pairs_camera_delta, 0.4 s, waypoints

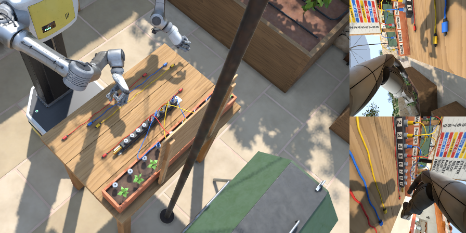R -308 -67 1820, -54 83 14, 81 56 -19, 14, tips 16 29 122, 18 72 123, 7 47 80, -11 43 71. L 75 -407 2045, 71 8 70, -32 -85 41, 14, tips 16 -29 122, 18 -72 124, 7 -47 80, -11 -43 71. Base. Camera 1708, 11 -46 -88

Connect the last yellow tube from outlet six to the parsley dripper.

R: position x=+1 y=-1 z=+1 rotation rx=+0.2 ry=+0.2 rz=-0.1 grip=+1 thumb thumb_x=+0 thumb_y=+0 thumb_z=+0 index index_x=+0 index_y=+0 index_z=+0 middle middle_x=+0 middle_y=+0 middle_z=+0 ring ring_x=+0 ring_y=+0 ring_z=+0 | L: position x=+1 y=-1 z=+2 rotation rx=-0.1 ry=-0.1 rz=+0.0 grip=+1 thumb thumb_x=+0 thumb_y=+0 thumb_z=+0 index index_x=+0 index_y=+0 index_z=+0 middle middle_x=-1 middle_y=+0 middle_z=+0 ring ring_x=+0 ring_y=+0 ring_z=-2 | base forward=+1 left=-94 turn_left=+0.0
